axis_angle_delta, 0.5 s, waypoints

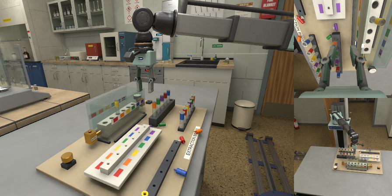R 728 383 1037, 0 0 -100, 100 2 0, 34. Base. Camera 457 888 1193, 44 -84 -32, -89 -45 -3

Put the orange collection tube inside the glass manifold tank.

position: -2.8 -1.7 -4.5; rotation: -0.26 0.97 0.00 0.6
base: 0.0 0.0 0.0
